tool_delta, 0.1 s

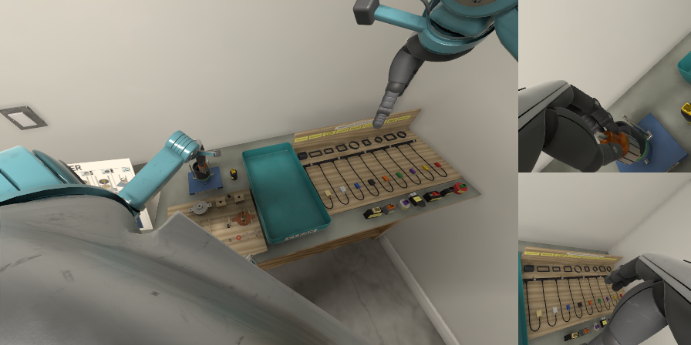R 225 205 310, 0 100 0, 55 0 84, 96, tips 15 -12 123, 21 106 124, 4 106 125. L -218 578 491, 0 100 3, 25 3 -97, 10, tips 16 -34 124, 24 -59 125, 6 -60 125. Base. Camera 782, 0 79 61, 100 0 0

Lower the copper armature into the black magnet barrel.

R500500500 L484458469501499499490t503474488i497513495m499514493 B500500500
